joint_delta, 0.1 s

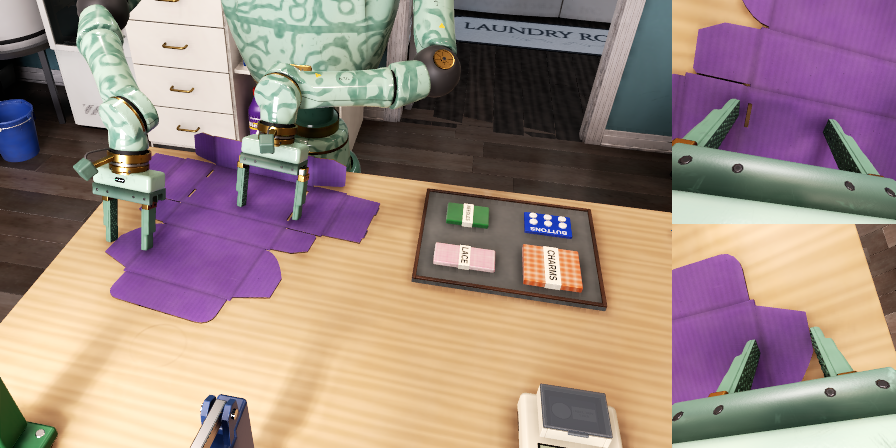R joints 75 20 -87 56 80 -71 73, 648 -174 897, 37 -2 -93, -15 -99 -4, 60. L joints 57 15 -72 88 67 -99 87, 513 34 897, 35 -6 -93, -16 -99 0, 99. Torso joints 388. Base. Camera 1378 325 1588, -76 -15 -63, -20 98 1

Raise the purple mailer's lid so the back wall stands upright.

R504500507503506500499499 L493497496481492520483501 T499 B500500500
